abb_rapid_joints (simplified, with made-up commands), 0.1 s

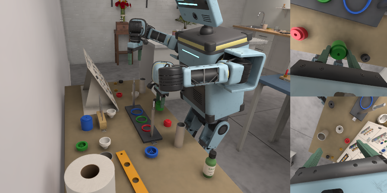R joints 118 62 -85 125 -73 101 -69, 348 -273 1152, 0 0 -100, 72 69 0, 110. L joints 102 5 -105 119 82 -77 116, 258 -33 951, 0 0 -100, 2 -100 0, 51. Torso joints 497. Base. Camera 706 910 1513, -31 -84 -45, -94 33 4
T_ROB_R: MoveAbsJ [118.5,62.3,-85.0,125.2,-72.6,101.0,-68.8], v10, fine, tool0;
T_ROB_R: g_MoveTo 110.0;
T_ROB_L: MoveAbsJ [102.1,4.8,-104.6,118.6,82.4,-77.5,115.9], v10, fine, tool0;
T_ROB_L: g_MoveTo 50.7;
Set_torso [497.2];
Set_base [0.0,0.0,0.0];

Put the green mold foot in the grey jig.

T_ROB_L: MoveAbsJ [104.0,9.1,-104.0,117.2,84.8,-77.1,101.4], v300, fine, tool0;
T_ROB_L: g_MoveTo 44.0;
Set_base [0.1,0.0,0.0];
